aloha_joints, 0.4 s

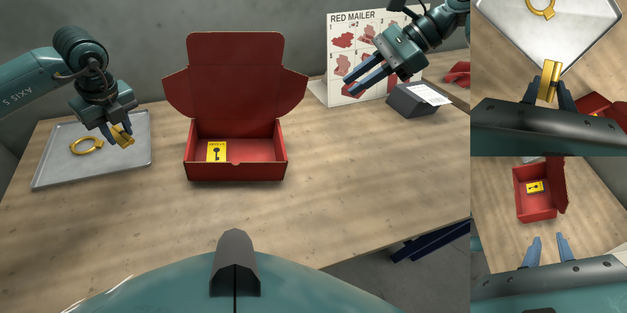R joints 71 44 -42 68 98 -98 -70, 567 -266 1003, 8 61 -78, 99 0 10, 30. L joints 74 49 -68 99 -110 101 -87, 503 277 907, 13 13 -98, 74 -67 1, 33. Torso joints 340. Base. Head 0 48. Camera 108 0 1266, 67 0 -74, 0 -100 0
[1.285, 0.858, -1.194, 1.725, -1.917, 1.759, -1.523, 0.30, 1.232, 0.765, -0.739, 1.184, 1.714, -1.704, -1.217, 0.28, 0.340, 0.000, 0.000, 0.000, -0.001, 0.837]

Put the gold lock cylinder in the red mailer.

[1.319, 0.705, -1.230, 1.700, -1.924, 1.743, -1.695, 0.25, 1.231, 0.766, -0.739, 1.184, 1.715, -1.704, -1.217, 0.28, 0.340, 0.000, 0.000, 0.000, 0.000, 0.836]
